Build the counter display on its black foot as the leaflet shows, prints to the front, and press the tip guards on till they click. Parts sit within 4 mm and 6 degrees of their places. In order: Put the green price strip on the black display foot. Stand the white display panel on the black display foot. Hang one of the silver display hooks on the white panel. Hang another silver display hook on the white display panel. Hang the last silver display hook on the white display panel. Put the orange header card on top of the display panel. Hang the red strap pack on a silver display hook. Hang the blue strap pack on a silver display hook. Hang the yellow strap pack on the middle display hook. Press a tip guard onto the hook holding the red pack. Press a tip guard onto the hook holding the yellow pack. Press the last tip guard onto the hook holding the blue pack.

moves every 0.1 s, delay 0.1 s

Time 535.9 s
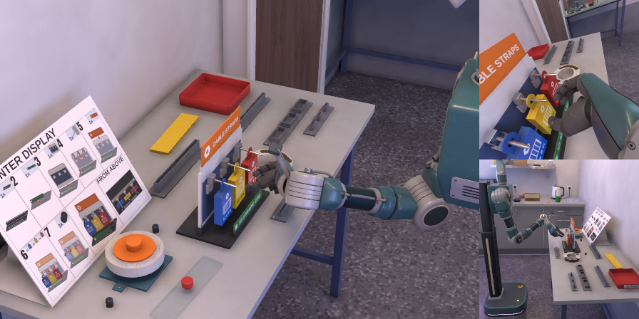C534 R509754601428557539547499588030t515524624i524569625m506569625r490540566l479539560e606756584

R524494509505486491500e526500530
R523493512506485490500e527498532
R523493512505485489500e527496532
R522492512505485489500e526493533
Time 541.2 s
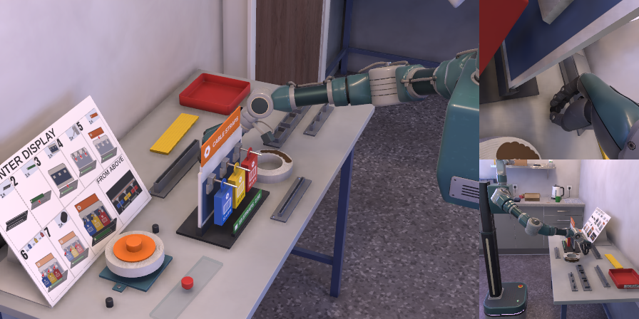C534 R483780655486597520407494463010t515532625i524554626m506560625r490540566l479539560e590713643

Rt501512496l501500497
Ri499496498r500500497l501501497
Rt501510497i499494498m500494498r500500497l501501498
Rl500500498
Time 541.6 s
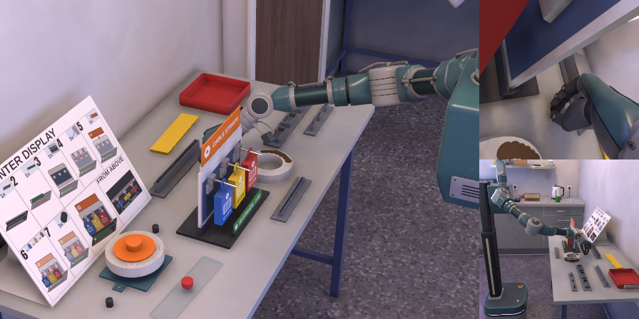C534 R484780655486597520407494463008t515535624i524556625m506560625r490540563l479540556e590713643

R501497498r500500497l500500498
R501493498
R501489499m499495498r500500497l500501498
R500489499
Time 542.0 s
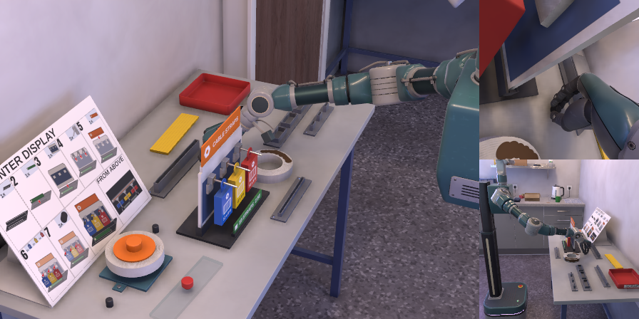C534 R484778655486597520407494463008t515534624i524555625m507559625r491540559l479540554e591713643

R500491499
R500494498r499501498l500501498
hold
R501499499
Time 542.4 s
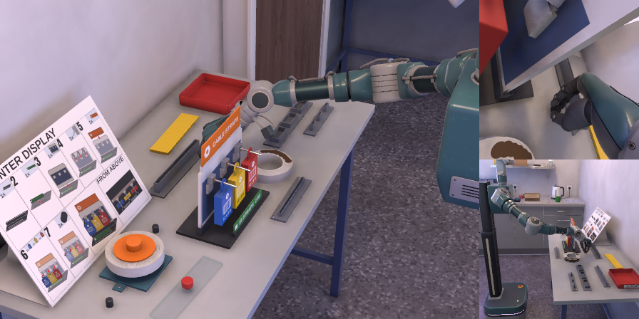C534 R483775654486597520407494463008t515535624i524555625m506559625r490541557l478541552e591712644

Rr500502499
R502499499500501500500
R505496498499503500500
R509493498499505501500
R515487498497510503500
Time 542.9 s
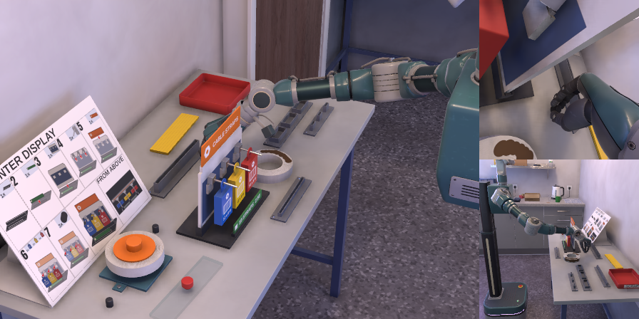C534 R485775655486597519406493466008t515535624i524555625m506559625r490543556l478542551e592711645

R520482498496514504500
R524479497495516504500
R526479497494517504500t501512496i499494498m500494497
R526479497494518504500t502514495m500493497
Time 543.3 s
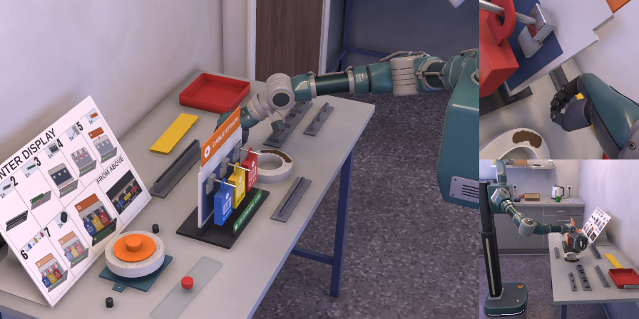C534 R492768654485597517402487483008t515535624i524555625m506559625r490543556l478542551e604710650

R525479497494518504500i499493497
R523482494494518504500
R521485492494518504500
R518489489495518504500t501514496i498494498
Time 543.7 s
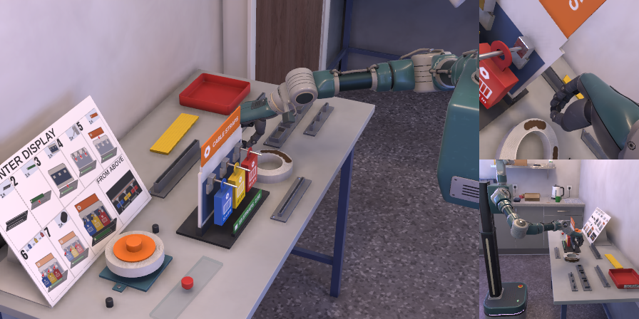C534 R504759653482598512403480514007t515535624i524554625m506559625r490543556l478542551e617709653

R515491487495518504500
R513493485494518504500
R513494485494518504500
R513494485495517504500
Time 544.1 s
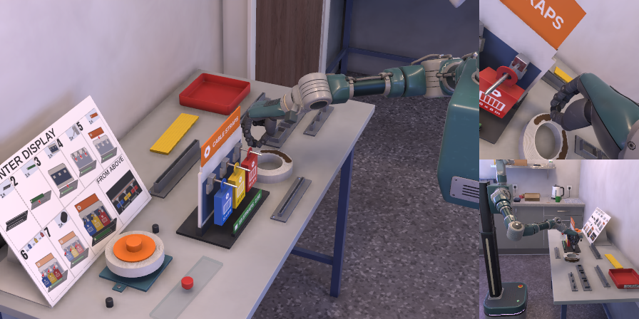C534 R510756647479597509412477541007t515535624i524555625m506559625r490543556l478542551e623713652

R513494485495517505500
R513495485494516506500
R512496486494515508500e509508495
R511496488495513511500
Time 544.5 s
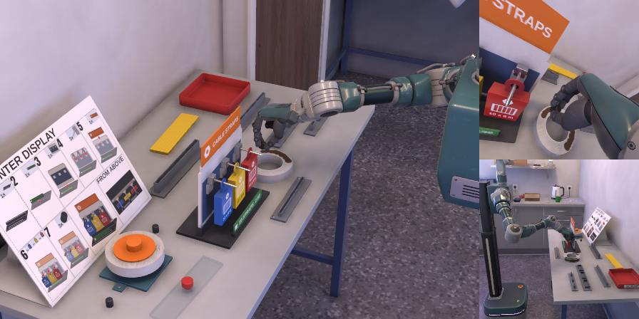C534 R515753642472596506427474563007t515535624i524555625m506559625r490543556l478542551e626718649

R511497489495512513500
R511497490495511514500
R510497490495511515500
R510497490495511515500
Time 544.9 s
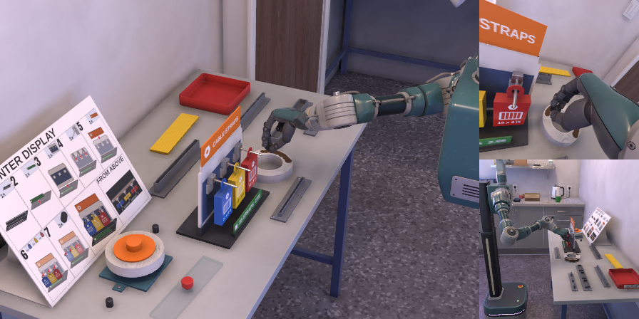C534 R519751638455589506445467577007t515535624i524555625m506559625r490543556l478542551e631722646

R510497489495511514500
R510497489495511514500
R510498489495511515500
R510498489495511515500
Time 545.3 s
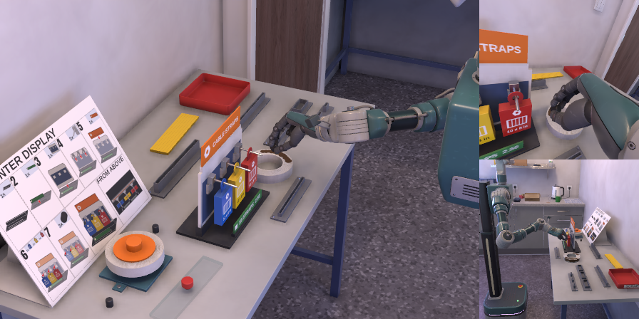C534 R522750634438578508466464587007t515535624i524555625m506559625r490543556l478542551e637729640

R510498489495511514500
R508498489495511514500e506517480
R506498488495511515500e504518478
R504499486495511515500e500520475
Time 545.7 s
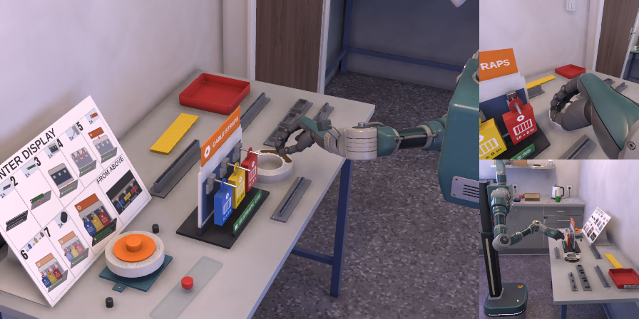C534 R526749630424564513488467594007t515535624i524555625m506559625r490543556l478542551e641737632

R502500486495512514500
R499500485495511514500
R498501485495511515500
R499501485495511515500
